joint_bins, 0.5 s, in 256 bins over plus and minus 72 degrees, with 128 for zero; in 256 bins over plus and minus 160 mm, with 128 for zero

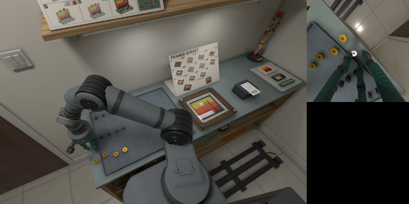R joints 19 -74 57 86 -11 42 44, 454 298 34, 0 0 -100, 0 100 0, 37. Torso joints 755. Base. Head -26 50. Camera 9 136 824, 58 -28 -77, -43 -90 0

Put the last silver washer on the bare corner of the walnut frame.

125 132 134 123 128 127 127 73 128 128 128 128 128 128
